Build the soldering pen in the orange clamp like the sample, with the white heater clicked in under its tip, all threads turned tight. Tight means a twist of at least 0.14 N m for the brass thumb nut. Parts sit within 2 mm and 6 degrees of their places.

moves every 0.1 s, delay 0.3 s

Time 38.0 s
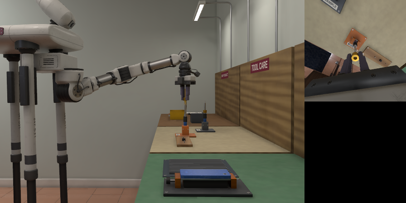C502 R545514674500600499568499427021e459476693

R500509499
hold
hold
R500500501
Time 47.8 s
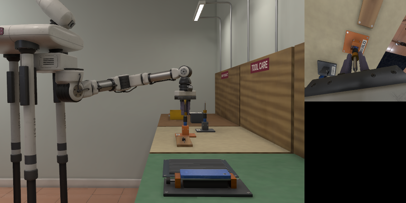C502 R545533674500600499406499467020e458489696

R501499501500557500500
R501499501500557499500
R501499501500557499500
R501499501500555499500
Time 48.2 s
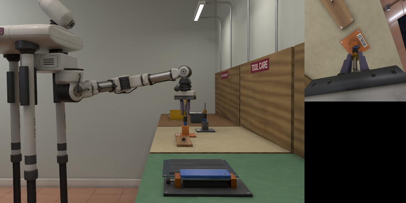C502 R545533674500600499412500548020e458490696

R501499501500542499500
R501499501500526499510
R501499500500505499500
R501499500500487500500
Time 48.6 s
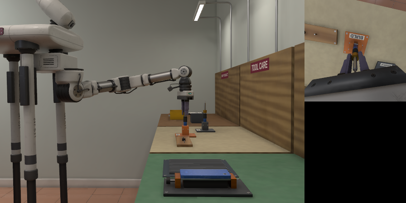C502 R545533674499600499474501597020e458490696

R501499500500467500500
R501499500500452500500
R500500500500446500500e499503501
R500500500500445500500
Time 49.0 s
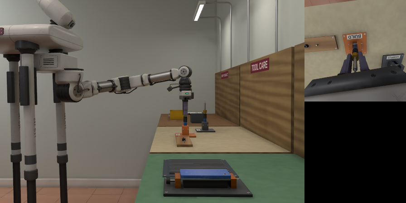C502 R545533674499600499488501599023e458490696

R500501500500444500500
R500500500501444500500
R500500500500444500500
R500500500500445500500
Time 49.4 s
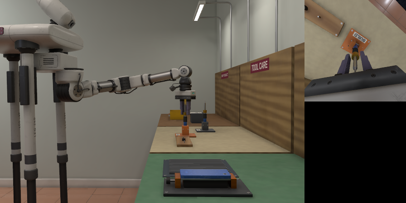C502 R545533674500600499425500566030e458490696

R500500501500445500500
R500500500500444500500
R500500500500444500500
R500500500500444501500
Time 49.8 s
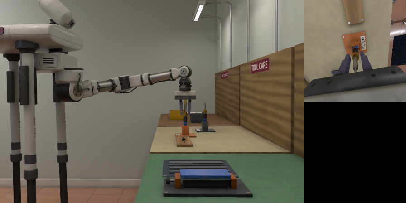C502 R545533674500600499400500491030e458489696

R500500500500444501500
R500500500500445500500
R500500500500445500500
R500500500500444500500
